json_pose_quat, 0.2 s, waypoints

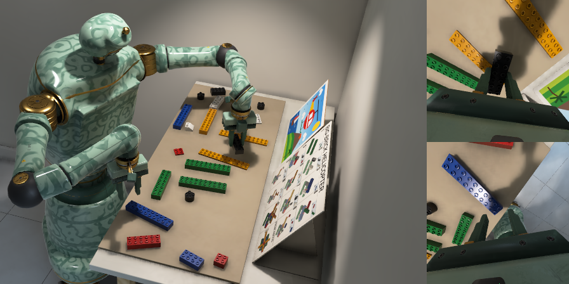R 442 -194 82, 1 0 -100, -43 -90 0, 43. L 560 238 80, 0 1 -100, 69 72 0, 30. Base. Camera 1185 -954 1084, -41 68 -60, 82 56 7
{"right": {"position": [0.442, -0.194, 0.082], "rotation": [0.000, -0.975, 0.223, -0.006], "gripper": 0.043}, "left": {"position": [0.560, 0.238, 0.080], "rotation": [0.004, -0.373, -0.928, -0.003], "gripper": 0.030}, "base": [0.000, 0.000, 0.000]}

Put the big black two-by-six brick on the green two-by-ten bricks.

{"left": {"position": [0.579, 0.128, 0.078], "rotation": [-0.001, -0.508, -0.862, -0.001], "gripper": 0.000}, "base": [0.000, 0.000, -0.001]}
